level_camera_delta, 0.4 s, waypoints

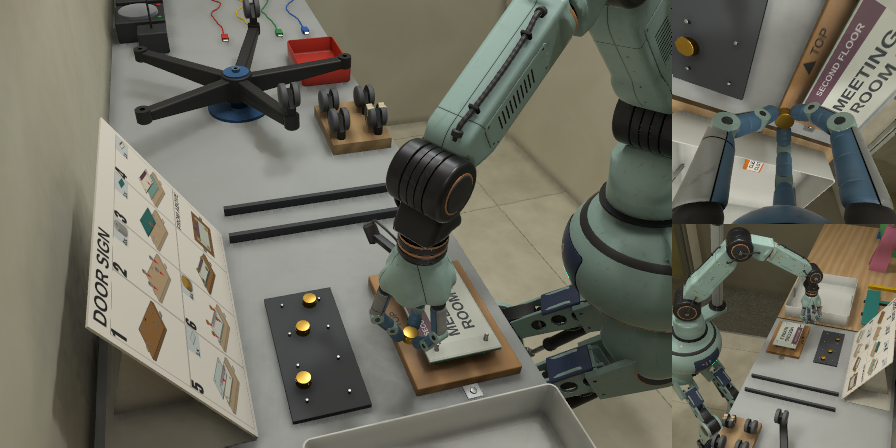R 107 632 541, 0 100 1, 99 0 13, 17, tips 0 -15 146, 15 8 146, -14 8 146. Base. Camera 724, 1 64 77, 100 -1 0

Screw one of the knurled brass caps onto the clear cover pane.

R539500511500444499485t500509496i489494494m512494494 B500500500
